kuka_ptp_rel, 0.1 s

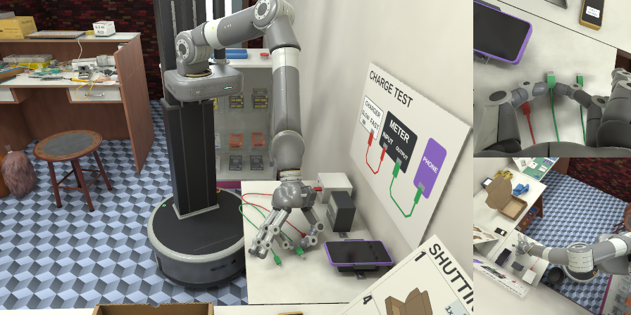R joints -26 64 -28 90 146 4 -30, 810 0 16, 59 -20 -78, -17 -98 12, 9, tips 0 -19 158, 30 113 166, 0 13 160, -30 115 165. Torso joints 803. Base. Camera 1256 -398 644, -77 37 -52, 44 90 0

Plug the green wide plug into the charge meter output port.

PTP_REL {A1 0.91, A2 -1.29, A3 1.06, A4 0.80, A5 -1.75, A6 0.70, A7 -1.19}
GRIP(0.0)
SET_index({index_x 0.0, index_y -1.7, index_z 1.1})
SET_middle({middle_x 0.0, middle_y -1.0, middle_z -0.5})
SET_ring({ring_x 0.0, ring_y -1.0, ring_z 0.5})
